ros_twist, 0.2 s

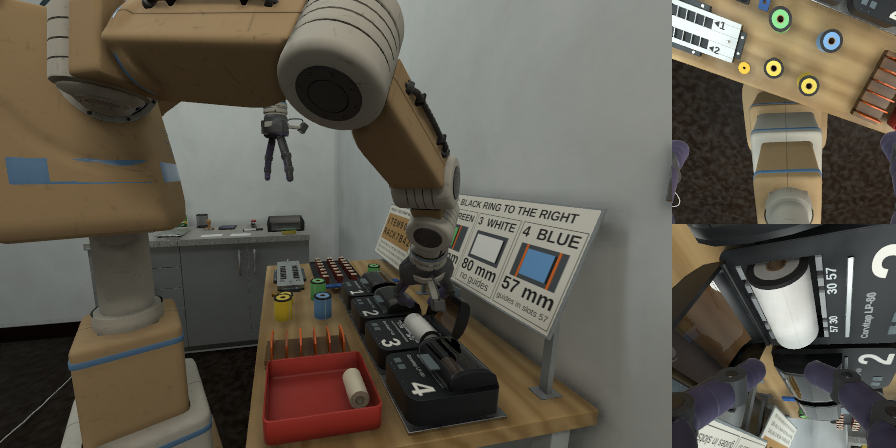R 503 -354 112, 43 43 -79, -79 61 -10, 26, tips 0 -21 146, 0 22 147. L 347 -4 364, 0 0 -100, 0 -100 0, 126, tips 0 75 146, 0 -74 147. Base. Camera 46 -743 367, 54 83 -16, 84 -55 -1

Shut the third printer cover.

right_twist: {linear: {x: 0.049, y: -0.016, z: 0.080}, angular: {x: -0.05, y: 0.49, z: -1.56}}
right_gripper: {position: 0.018}
right_thumb: {thumb_x: 0.000, thumb_y: 0.038, thumb_z: 0.000}
right_index: {index_x: 0.000, index_y: -0.046, index_z: 0.004}
left_twist: {linear: {x: 0.000, y: 0.002, z: 0.000}, angular: {x: 0.00, y: 0.00, z: 0.00}}
left_gripper: {position: 0.126}
left_thumb: {thumb_x: 0.000, thumb_y: 0.000, thumb_z: 0.000}
left_index: {index_x: 0.000, index_y: 0.000, index_z: 0.000}
cmd_vel: {linear: {x: 0.000, y: 0.000}, angular: {z: 0.00}}
